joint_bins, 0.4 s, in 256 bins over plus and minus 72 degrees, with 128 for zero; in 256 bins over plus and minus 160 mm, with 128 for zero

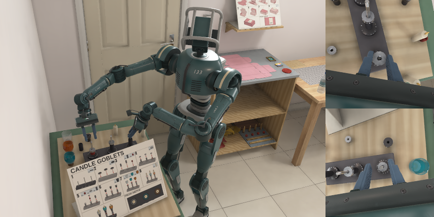R joints 80 27 -78 42 -77 72 -58, 664 -204 1023, 18 46 -87, 93 -37 -1, 38. L joints 65 11 -78 95 -128 71 30, 468 -108 991, 31 -41 -86, -78 -62 1, 30. Torso joints 484. Base. Camera 1420 933 2115, -63 -54 -56, -67 75 3

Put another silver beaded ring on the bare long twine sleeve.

128 128 128 128 128 128 128 88 126 128 127 127 126 126 128 48 128 128 128 128
